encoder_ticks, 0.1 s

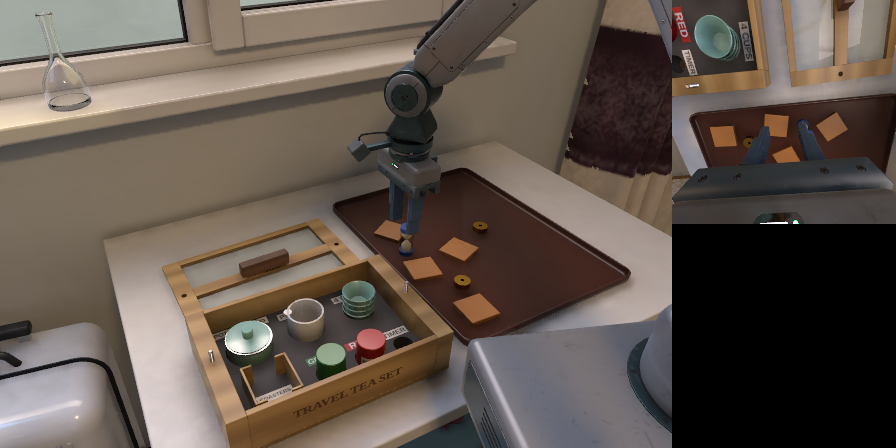R joints -1 41 33 110 -35 39 -55, 492 212 111, 0 0 -100, 94 33 0, 40. Torso joints 532. Base. Camera -236 413 594, 83 -10 -55, -12 -99 -1
2041,2517,2424,3301,1654,2489,1427,40,532,0,0,2048

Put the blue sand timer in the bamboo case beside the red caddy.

2063,2562,2415,3235,1647,2509,1380,40,532,0,0,2048
